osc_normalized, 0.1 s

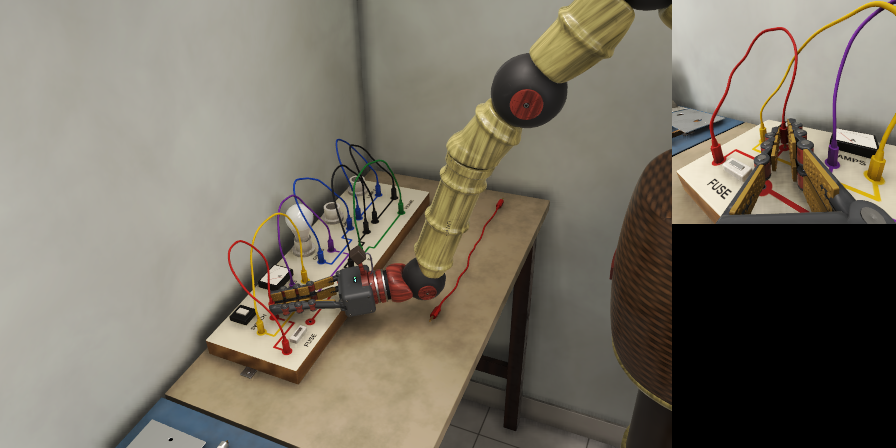R 756 234 66, 86 51 -10, 51 -86 0, 12. Base. Camera 145 1004 878, 43 -71 -55, -88 -46 -9

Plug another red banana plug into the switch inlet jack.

[0.003, 0.005, -0.007, 0.000, 0.000, 0.000, 1.00, 0.000, 0.000, 0.000]
